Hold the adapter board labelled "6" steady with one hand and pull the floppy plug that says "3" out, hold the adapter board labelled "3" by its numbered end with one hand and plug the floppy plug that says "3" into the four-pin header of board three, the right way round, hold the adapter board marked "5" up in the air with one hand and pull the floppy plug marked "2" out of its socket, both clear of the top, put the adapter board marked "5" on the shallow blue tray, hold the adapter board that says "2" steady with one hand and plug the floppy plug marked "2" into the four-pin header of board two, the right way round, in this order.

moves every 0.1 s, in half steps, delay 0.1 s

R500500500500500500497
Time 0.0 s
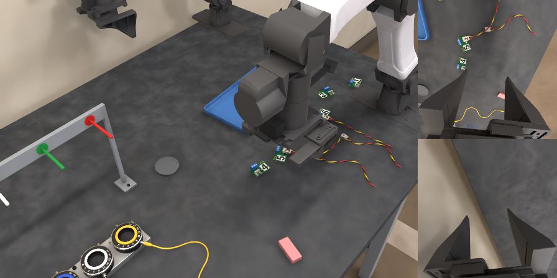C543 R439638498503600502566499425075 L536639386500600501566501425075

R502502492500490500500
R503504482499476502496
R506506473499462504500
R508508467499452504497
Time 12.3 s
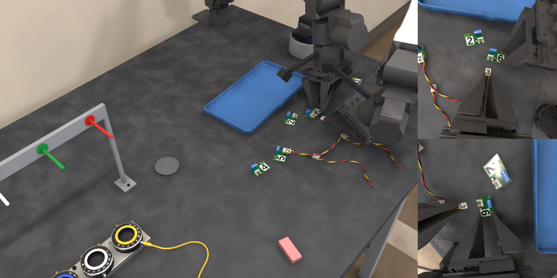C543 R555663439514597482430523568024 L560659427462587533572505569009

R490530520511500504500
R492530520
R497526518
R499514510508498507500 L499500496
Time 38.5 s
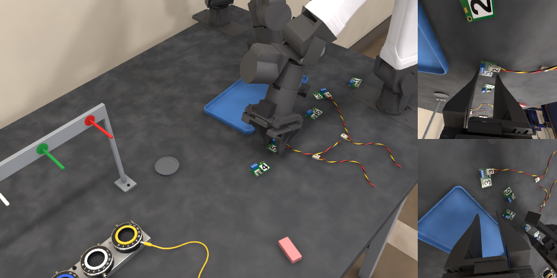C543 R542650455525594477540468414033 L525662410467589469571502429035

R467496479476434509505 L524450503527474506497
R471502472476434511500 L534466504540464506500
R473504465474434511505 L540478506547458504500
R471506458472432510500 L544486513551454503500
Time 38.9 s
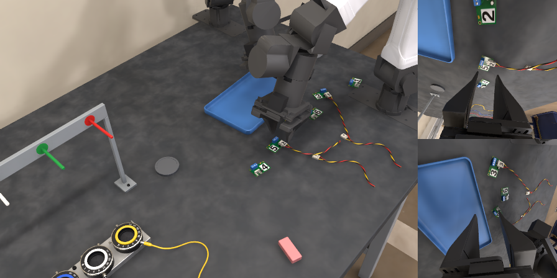C543 R536648451530591473574460447042 L530655411470593480580513441035

R468506455471434512505 L545490518552452501500
R469508451471436514500 L540488521551450503495
R468510448471436514500 L537488522553450504492
R470514441471436514500 L531488522553448504500
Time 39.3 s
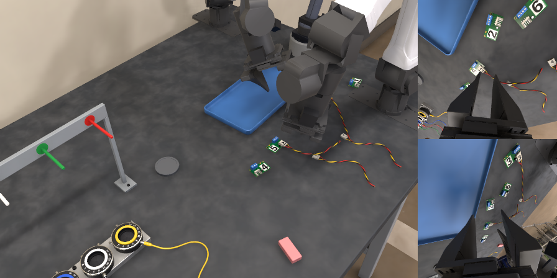C543 R531649443535588469592461493052 L538653414471596504593529476027

R470516434469438513500 L525486522553448504497
R477520430471442514500 L519480519553448506500
R483520434473448513500 L515474513552448508497
R488520436476454511500 L509476505550448507500
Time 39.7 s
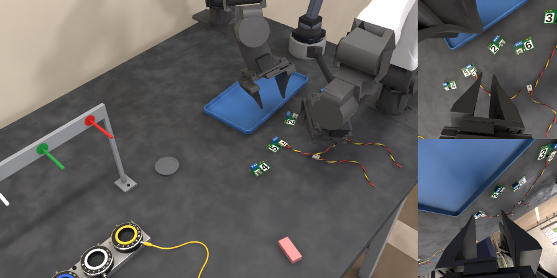C543 R526650430540585466588474539052 L543651417464589526593532519021

R491520441478460512500 L506478500550450509500
R495520448480466511500 L504484495548452508500
R494518458483470507500 L504488493543456509500
R495518469488474507500 L503494490539462508500
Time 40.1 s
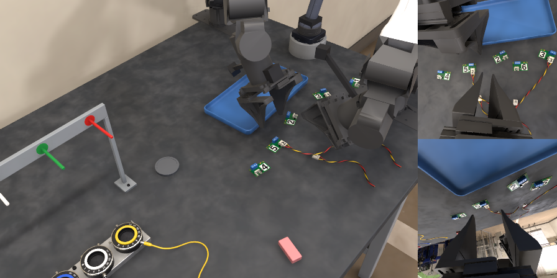C543 R524653419542583464575490565052 L545646417448577538578525557018

R497516476490480505500 L504496489535464509500
R498514487495488503500 L502496486529468509500
R500510494 L502496486525472508500
R499508496500498500500 L500496487521478506500
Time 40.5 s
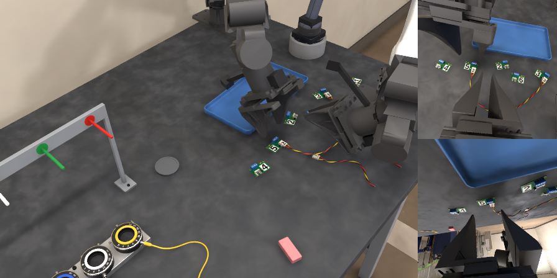C543 R524654414544582463566498575052 L546645415435565540561513578018

L501498490519482506500
L500498494
R498508499
hold
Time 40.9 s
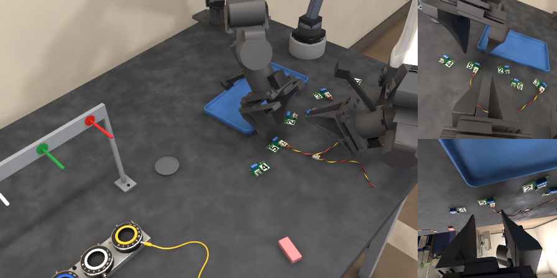C543 R524654413544582463566499575052 L546644413429558539552506585018

hold
R511528499504500501500
R521548500505500504500
R518554497
R513550500
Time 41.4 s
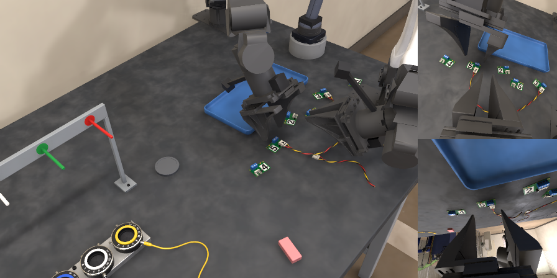C543 R526657413544582464566498575052 L546644413429558539552506585018

R508544502504500501500
R504540507506500502500
R504532507
hold
